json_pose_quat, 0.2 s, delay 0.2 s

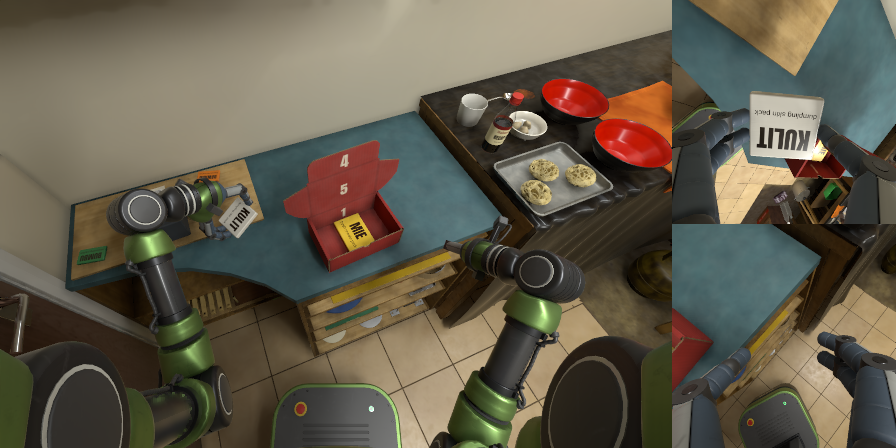R 432 -314 133, 49 -21 -85, -39 -92 0, 73, tips 0 -46 146, 12 44 147, -12 44 146. L 517 237 163, 29 -25 -92, 69 -61 38, 71, tips 0 44 144, 12 -43 146, -12 -43 145. Base. Head 0 57. Camera 102 0 778, 54 0 -84, 0 -100 0
{"right": {"position": [0.432, -0.314, 0.133], "rotation": [0.057, 0.942, -0.193, 0.270], "gripper": 0.073, "thumb": [0.000, -0.046, 0.146], "index": [0.012, 0.044, 0.147], "middle": [-0.012, 0.044, 0.146]}, "left": {"position": [0.517, 0.237, 0.163], "rotation": [0.177, 0.894, 0.403, 0.083], "gripper": 0.071, "thumb": [0.000, 0.044, 0.144], "index": [0.012, -0.043, 0.146], "middle": [-0.012, -0.043, 0.145]}, "base": [0.000, 0.000, 0.000], "head": [-0.001, 1.000]}

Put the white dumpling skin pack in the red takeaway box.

{"right": {"gripper": 0.074, "thumb": [0.000, -0.046, 0.145], "index": [0.012, 0.045, 0.147], "middle": [-0.012, 0.045, 0.146]}, "left": {"position": [0.473, 0.126, 0.167], "rotation": [0.182, 0.935, 0.297, 0.071], "gripper": 0.056, "thumb": [0.000, 0.037, 0.144], "index": [0.012, -0.037, 0.145], "middle": [-0.012, -0.037, 0.144]}}
